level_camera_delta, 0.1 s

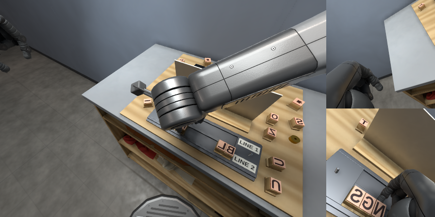R 58 362 229, -3 100 -4, 55 5 84, 16, tips 15 25 125, 15 67 125, 6 45 62, -10 43 56, -22 42 51. L -354 165 287, 0 100 0, -29 0 -96, 25, tips 15 -19 124, 15 -75 125, 6 -43 74, -10 -40 66, -21 -39 59. Base. Head 7 42. Camera 1270, -1 78 63, 100 2 0

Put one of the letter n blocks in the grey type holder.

R499500499501500499502t500498500i500502500m500499501r500499500l501499501 L500500500500500500501t500500500i500500500m500500500r500500500l500500500 B500500500
